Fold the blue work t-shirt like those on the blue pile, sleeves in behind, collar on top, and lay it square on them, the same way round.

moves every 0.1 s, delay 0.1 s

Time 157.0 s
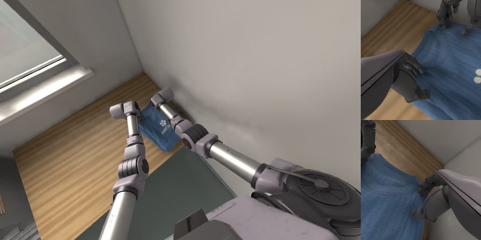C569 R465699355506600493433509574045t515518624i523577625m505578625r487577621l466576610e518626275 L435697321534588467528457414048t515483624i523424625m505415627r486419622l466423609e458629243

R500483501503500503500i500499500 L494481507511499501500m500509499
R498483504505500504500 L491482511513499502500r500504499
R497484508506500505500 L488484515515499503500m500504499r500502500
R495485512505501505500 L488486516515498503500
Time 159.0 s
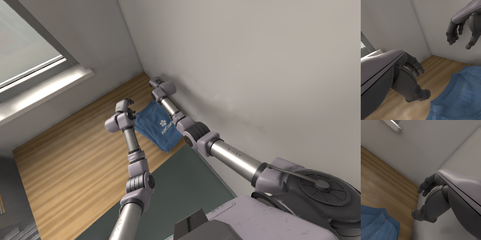C569 R456680374480595523439469573044t515517624i523576625m505577625r487577621l466577610e519625277 L423681338515592536532530410044t515483625i523424625m505424625r487424622l466423609e462642229

B490497500
L501501499 B480495500
B470492499
B460489499
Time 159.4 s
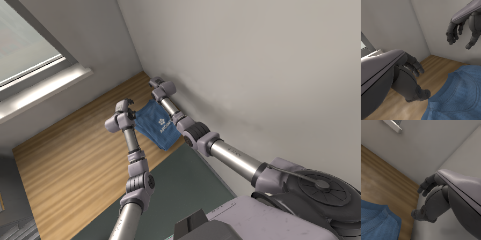C568 R456680375480595523439469573044t515517624i523576625m505577625r487577621l466577610e518625278 L423681339515592536532530410044t515483625i523424625m505424625r487424622l466423609e461642230

B452487499
B445485500
B439484499
B437483499
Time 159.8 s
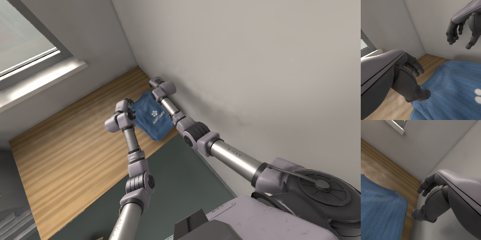C569 R456680374480595523439469573044t515517624i523576625m505577625r487577621l466577610e517625280 L423681338515592536532530410044t515483625i523424625m505424625r487424622l466423609e460641231

B434482499
B436483499
B438483499
B441484499
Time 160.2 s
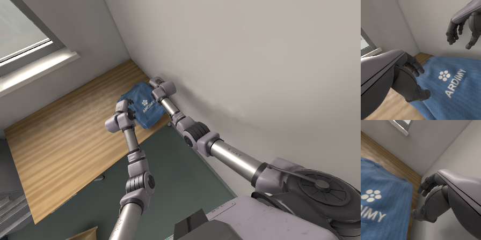C569 R457680374480595523439469573044t515517624i523576625m505577625r487577621l466577610e517625280 L423681338515592536532530410044t515483625i523424625m505424625r487424622l466423609e460642231

B446485499
B452487499
B460489500
B470492500
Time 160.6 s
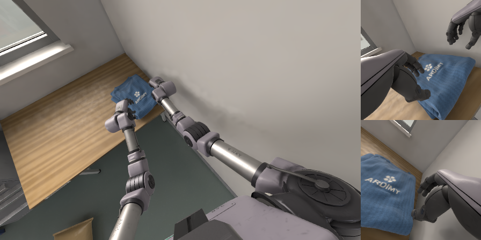C569 R457680374480595523438469573044t515517624i523576625m505577625r487577621l466577610e517625279 L423681338515592536532530410044t515483625i523424625m505424625r487424622l466423609e460641230

B480495500
B490498500
hold
hold
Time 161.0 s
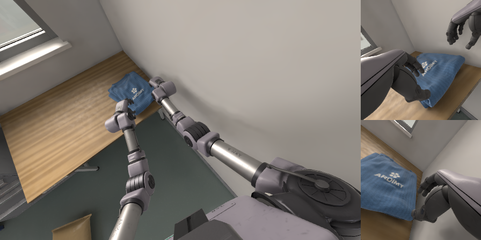C569 R457680374480595523439469573044t515517624i523576625m505577625r487577621l466577610e519625277 L423681338515592536532530410044t515483625i523424625m505424625r487424622l466423609e462641229

hold
hold
hold
hold
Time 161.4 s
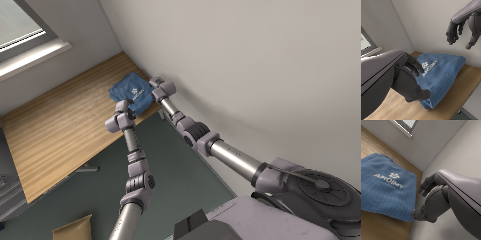C569 R456680374480595523439469573044t515517624i523576625m505577625r487577621l466577610e519625277 L423681338515592536532530410044t515483625i523424625m505424625r487424622l466423609e462642229

hold
R500503500e500503500 L500503500e500503500
R500510500e500510500 L500510500e500510500
R500519500e500517500 L500519500e500518500
R500524500e500520501 L500524500e500521500
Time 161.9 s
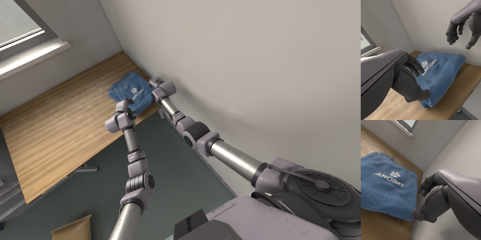C568 R456681374480595523439469573044t515517624i523576625m505577625r487577621l466577610e519624277 L423681338515592536532530410044t515483625i523424625m505424625r487424622l466423609e462641229

R500526500e500520501 L500526500e499522500
R500523500e500520501 L500523500e500521500
R500519500e500522499 L500519500e500521500
R500511500e500520498 L500511500e501518500
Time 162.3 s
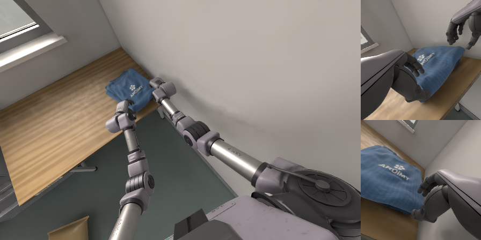C569 R456682374480595523439469573044t515517624i523576625m505577625r487577621l466577610e519623278 L423683338515592536532530410044t515483625i523424625m505424625r487424622l466423609e462640229

hold
L500500500
hold
hold
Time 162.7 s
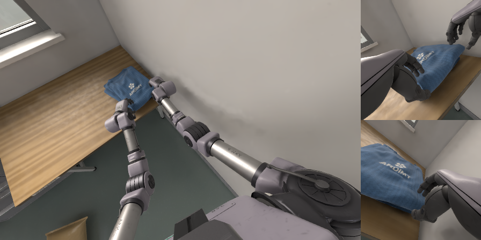C569 R456680374480595523439469573044t515517624i523576625m505577625r487577621l466577610e519625277 L423681338515592536532530410044t515483625i523424625m505424625r487424622l466423609e462642229

hold
R500502500 L500502500
R499504501 L501503501
R499506501 L501505501
